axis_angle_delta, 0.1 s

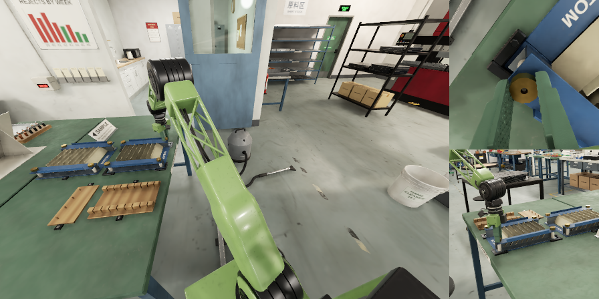R 989 137 53, 0 0 -100, -59 80 0, 25. Base. Camera 18 156 628, 72 -35 -60, -44 -90 0

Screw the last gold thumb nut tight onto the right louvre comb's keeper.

position: 0.0 0.0 0.0; rotation: 0.00 0.00 -1.00 15.5; gripper: 3.6
base: 0.0 0.0 0.0
